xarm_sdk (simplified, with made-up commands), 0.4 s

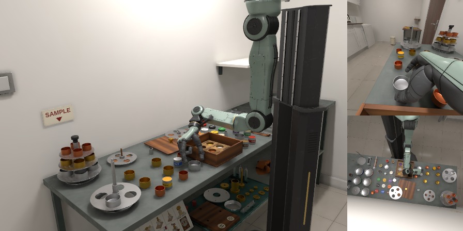R 363 -83 52, -10 54 -83, 93 34 11, 51, tips 20 8 149, 20 104 150, 8 52 89, -14 49 79. Camera 683 1171 657, -17 -94 -28, -98 19 -4
arm.set_servo_cartesian([362.7, -82.6, 52.1, 172.8, -32.7, 114.0])
arm.set_gripper_position(377)
arm.move_thumb(19.6, 7.9, 148.5)
arm.move_index(19.5, 104.1, 150.1)
arm.move_middle(8.2, 52.3, 89.5)
arm.move_ring(-13.7, 48.7, 79.5)

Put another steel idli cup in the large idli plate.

arm.set_servo_cartesian([359.6, -74.8, 32.3, 172.8, -32.8, 114.0])
arm.set_gripper_position(293)
arm.move_thumb(19.7, 16.8, 148.6)
arm.move_index(19.6, 96.6, 150.1)
arm.move_middle(8.2, 52.3, 89.6)
arm.move_ring(-13.6, 48.7, 79.6)
